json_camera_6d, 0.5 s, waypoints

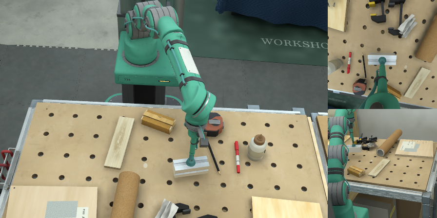R 92 185 1499, -3 66 75, -93 25 -26, 0. Camera 1339, 3 -66 -75
{"arm": {"position": [0.092, 0.185, 1.499], "rotation": [0.357, 0.706, -0.611, -0.934, 0.250, -0.257], "gripper": 0.000}}

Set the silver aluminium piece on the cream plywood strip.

{"arm": {"position": [-0.022, 0.131, 1.538], "rotation": [0.790, 0.479, -0.384, -0.613, 0.579, -0.538], "gripper": 0.000}}
